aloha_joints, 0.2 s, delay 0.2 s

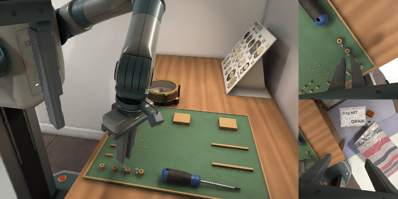R joints 150 71 -116 105 -63 115 -108, 428 -487 347, 0 0 -100, -58 -81 0, 92. L joints 113 -17 -116 82 -50 69 55, 452 -195 64, -18 9 -98, -46 -89 0, 13. Torso joints 619. Base. Camera 626 -665 508, -19 86 -48, 98 21 0
[1.971, -0.290, -2.027, 1.436, -0.878, 1.212, 0.956, 0.10, 2.622, 1.239, -2.024, 1.839, -1.103, 2.012, -1.889, 0.72, 0.619, 0.000, 0.000, 0.000]

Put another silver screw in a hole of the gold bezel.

[1.964, -0.291, -2.039, 1.439, -0.884, 1.193, 0.963, 0.10, 2.622, 1.240, -2.024, 1.839, -1.104, 2.012, -1.890, 0.72, 0.619, 0.000, 0.000, 0.000]
